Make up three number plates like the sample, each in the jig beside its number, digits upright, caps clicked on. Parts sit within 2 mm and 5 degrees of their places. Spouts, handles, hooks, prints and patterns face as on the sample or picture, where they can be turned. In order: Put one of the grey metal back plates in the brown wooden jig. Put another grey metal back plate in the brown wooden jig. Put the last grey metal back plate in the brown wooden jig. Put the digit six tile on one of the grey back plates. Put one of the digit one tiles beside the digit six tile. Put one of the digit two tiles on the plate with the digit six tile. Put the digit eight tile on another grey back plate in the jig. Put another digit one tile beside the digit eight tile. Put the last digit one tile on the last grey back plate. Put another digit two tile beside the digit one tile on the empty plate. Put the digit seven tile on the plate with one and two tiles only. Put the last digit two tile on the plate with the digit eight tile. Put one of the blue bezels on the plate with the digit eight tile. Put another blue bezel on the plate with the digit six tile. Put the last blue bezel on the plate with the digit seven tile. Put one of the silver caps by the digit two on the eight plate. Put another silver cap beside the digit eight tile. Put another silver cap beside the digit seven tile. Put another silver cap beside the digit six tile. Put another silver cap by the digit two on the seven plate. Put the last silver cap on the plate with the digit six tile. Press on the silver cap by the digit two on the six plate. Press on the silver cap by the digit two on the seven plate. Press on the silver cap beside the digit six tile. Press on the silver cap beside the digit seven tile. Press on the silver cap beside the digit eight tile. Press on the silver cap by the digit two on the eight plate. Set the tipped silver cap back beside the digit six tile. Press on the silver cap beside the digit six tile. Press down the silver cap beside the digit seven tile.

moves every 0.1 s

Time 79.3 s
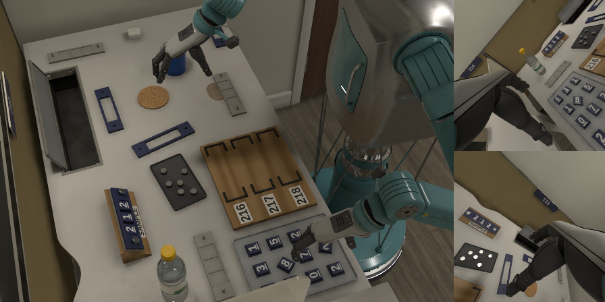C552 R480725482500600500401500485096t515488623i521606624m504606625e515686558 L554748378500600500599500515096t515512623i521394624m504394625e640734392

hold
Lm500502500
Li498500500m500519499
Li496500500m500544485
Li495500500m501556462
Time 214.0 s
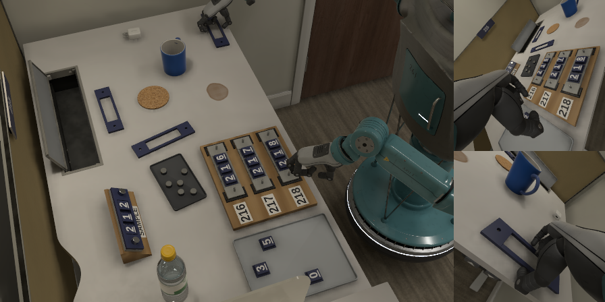C552 R496808624500600500405500469036t515512611i515581612m506544574e589749634 L555768437500600500598500481022t516479607i516427608m507456574e639739396

R500503500t501505495i501495495
R500503500
R500502500t501505498i501496499
R500502499t500501500i500499500
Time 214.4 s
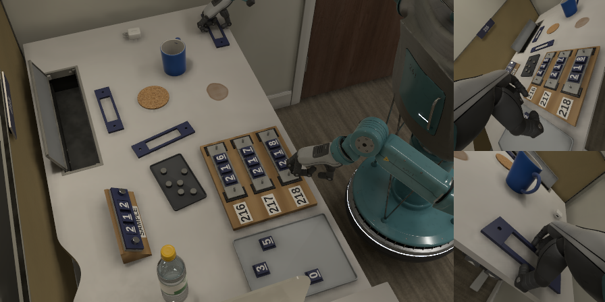C552 R496809625501600500405501469029t516517607i516577608m506544574e589749634 L555769437500600500598500481022t516479607i516427608m507456574e639739396

R500500499t500507499i501493498m500500499
R500494500t501514497i502486495m500500497
R500485500t502519495i503482493
R500469497m500500497
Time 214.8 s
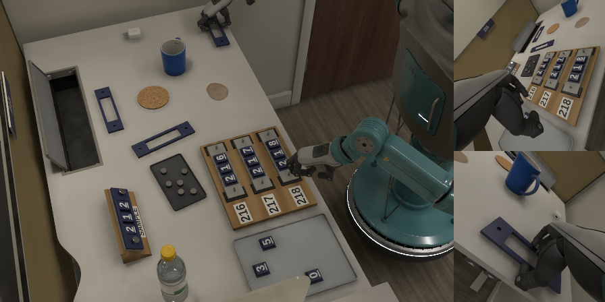C552 R496806624501600500405500469027t516518607i516576607m506544572e589748635 L555769437500600500598500481022t516479607i516427608m507456574e639739396

R502458491t502519494i503482493m500500497
R504457476t501519494m500500497
R506466459m500500497
R507480447m500500497
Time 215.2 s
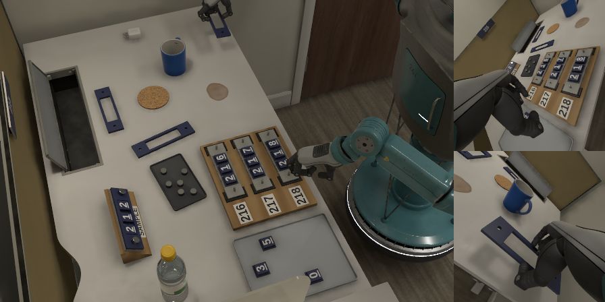C552 R498790614500600500405500469026t517519608i516576607m506544568e590743637 L555768437500600500598500481022t516479607i516427608m507456574e639739396

R508492442e494499495
R509499440m500500497
R509500440
R509501440499499500500
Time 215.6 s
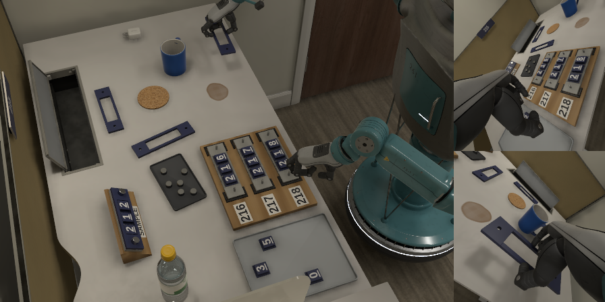C552 R501788589500600500405500469026t517519608i516576607m506544565e586744633 L555768437500600500598500481022t516479607i516427608m507456574e639739396

R509500440m500501498
R509500440
R510500440
R512500440500499500500
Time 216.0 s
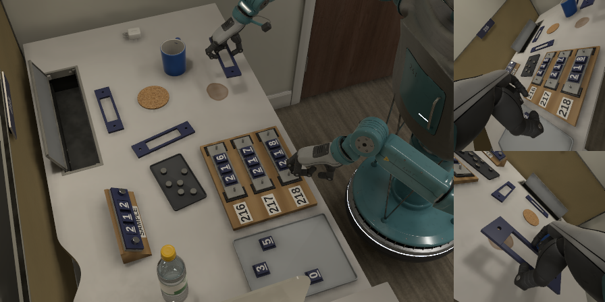C552 R505788563500600500405500469027t517519608i516576607m506545563e578750623 L555769437500600500598500481022t516479607i516427608m507456574e639739396

R514500441e480508469
R518500442e482506468
R522500444
R525500445
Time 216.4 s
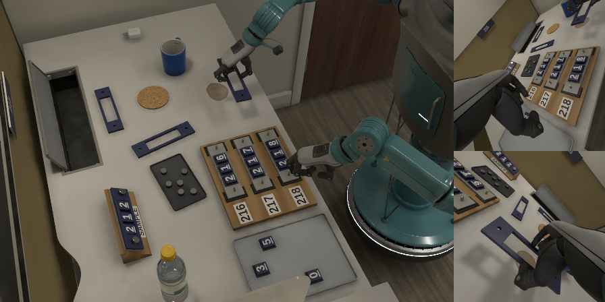C552 R513788539500600500405500468027t517519608i516576607m506545563e571753610 L555768437500600500598500481022t516479607i516427608m507456574e639738396

R527500446
R528500446
R528500446500499500500e489504458
R528500446
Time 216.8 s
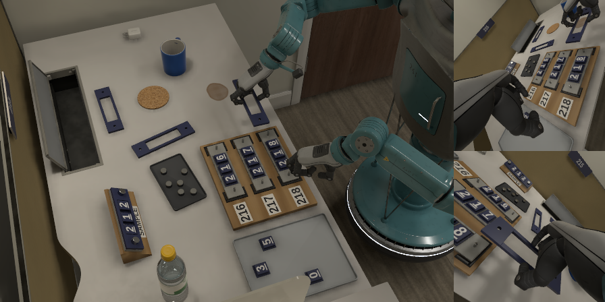C552 R524788515500600500405500467027t517519608i516576607m506545563e566757593 L555769437500600500598500481022t516479607i516427608m507456574e639739396

R528500446
R528501446
R527502448
R524508453e504501456
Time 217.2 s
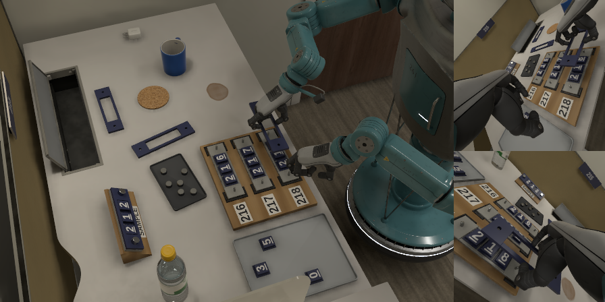C552 R536788492500600500405500467027t517519608i516576607m506545563e565758572 L555768437500600500598500481022t516479607i516427608m507456574e639739396

R521514460
R513517475
R506517490t500519493i503482494
R501510498 L500500500
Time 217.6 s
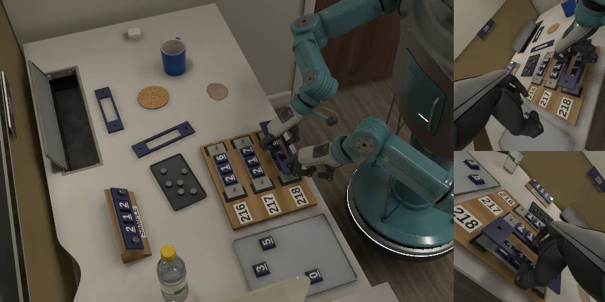C552 R542794481500600500406500467027t517519608i517576607m506545563e567761561 L555769437500600500598500481022t516479607i516427608m507456574e639739396

hold
hold
hold
R500502501
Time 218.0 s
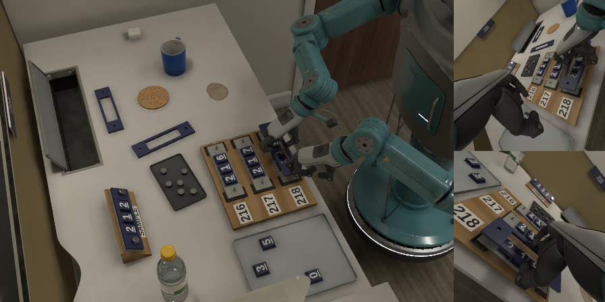C552 R542796481500600500406500467027t516519607i517576608m506545563e567761561 L555768437500600500598500481022t516479607i516427608m507456574e639739396

R500505501
R500509501
R499511501
R500512501500501500500
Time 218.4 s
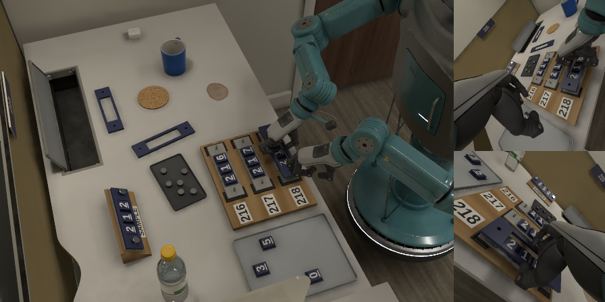C552 R542799481500600500406500467026t516519607i517576608m506545563e568763562 L555769437500600500598500481022t516479607i516427608m507456574e639739396

R500511500
R500508500
R500505500
hold
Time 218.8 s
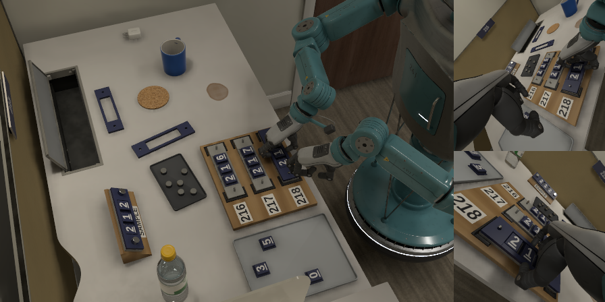C552 R542803481500600500405500468026t516519607i517576608m506545563e569764562 L555768437500600500598500481022t516479607i516427608m507456574e639739396

R500502500
hold
hold
R500501500t500509497i501489497
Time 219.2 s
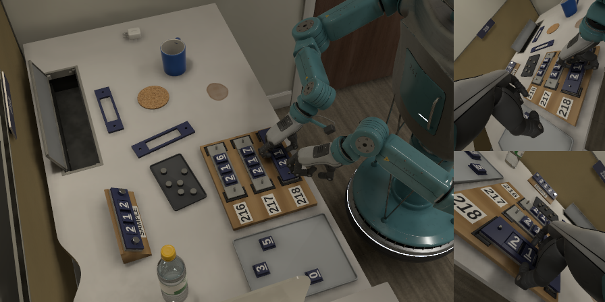C552 R542803481500600500405500468026t516519607i517577608m506545563e569765562 L556768437500600500598500481022t516479607i516427608m507456574e639739396

Rt500500501i500499500
R500500500t499499500i500501500
R500499500t499498501i500502500
R500498500t500498501i500502501
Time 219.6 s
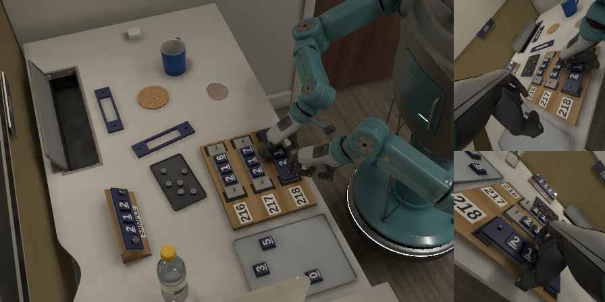C552 R542803481500600500405500468030t516517608i517578608m506545563e569764562 L555769437500600500598500481022t516479607i516427608m507456574e639739396

R500496500t500497502i500503502
R500492500t500495504i499504505m500499504
R500487500i499502503m500498507
R500479500m500498508
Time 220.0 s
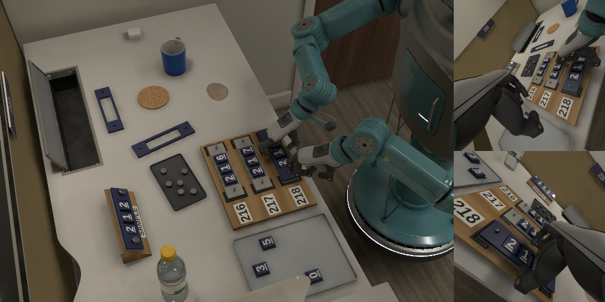C552 R542798481500600500405500468035t516512612i516582612m506543568e568763562 L555768437500600500598500481022t516479607i516427608m507456574e639739396

R500473500m500500506e494485498
R500475500m500501505
R500482500t499500499
R500491500
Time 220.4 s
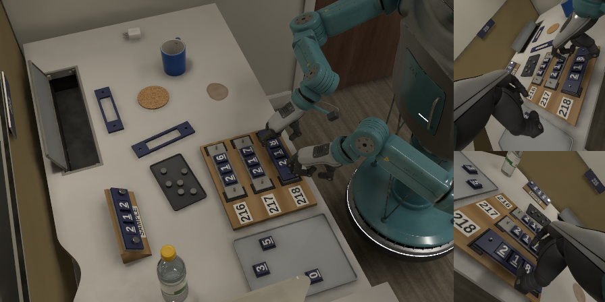C552 R542789481500600500405500468036t515512612i516582612m506544574e566758561 L555768437500600500598500481022t516479607i516427608m507456574e639739396

R500497500
hold
hold
B502498503
B507493514
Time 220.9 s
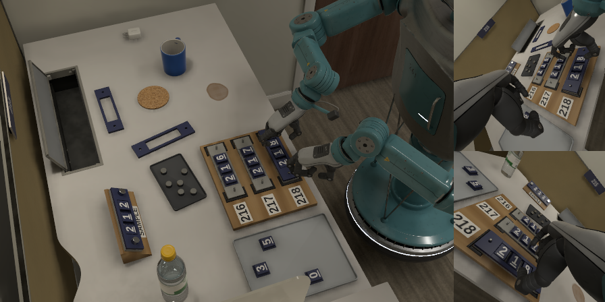C552 R542789480500600500406500467036t515512611i516582612m506544574e566758561 L556768437500600500598500482022t516479607i516427608m507456574e640739396

B514487528
B521481541
B527475553
B532471562
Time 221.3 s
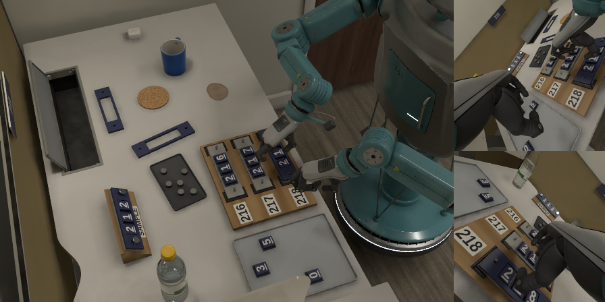C552 R537789466500600500411500454036t515512611i516582612m506544574e552758551 L557768425500600500600500496022t516479607i516427608m507456574e645739396

B536469568
B537468570
B536469570
B534470566
